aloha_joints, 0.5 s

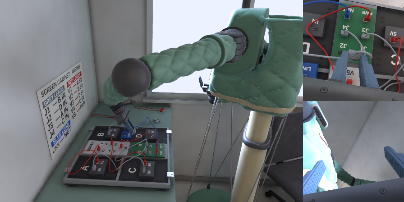R joints -45 29 -11 131 -8 76 58, 244 -188 1178, 20 47 86, 98 -15 -14, 110. L joints 88 75 -121 117 102 -75 -123, 470 430 1030, -46 -19 -87, -37 93 -1, 21. Torso joints 935. Base. Camera -108 1272 1664, 44 -80 -41, -87 -48 1
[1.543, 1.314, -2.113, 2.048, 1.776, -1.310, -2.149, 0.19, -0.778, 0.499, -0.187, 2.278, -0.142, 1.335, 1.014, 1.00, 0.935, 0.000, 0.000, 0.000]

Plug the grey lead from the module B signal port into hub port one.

[1.427, 1.304, -2.124, 1.919, 1.871, -1.279, -2.249, 0.00, -0.777, 0.499, -0.186, 2.277, -0.140, 1.336, 1.015, 1.00, 0.935, 0.000, 0.000, 0.000]
